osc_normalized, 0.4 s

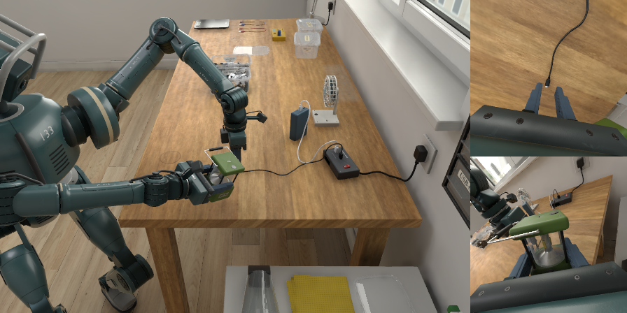R 434 366 111, 4 94 -35, 95 -14 -27, 57. L 354 497 54, 1 0 -100, 82 -58 1, 26. Camera 1038 -123 761, -60 53 -60, 69 73 -3

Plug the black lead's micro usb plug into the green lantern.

[0.000, 0.000, 0.000, 0.000, 0.000, 0.000, 0.14, 0.003, 0.019, -0.180, -0.001, 0.000, 0.014, 0.53]
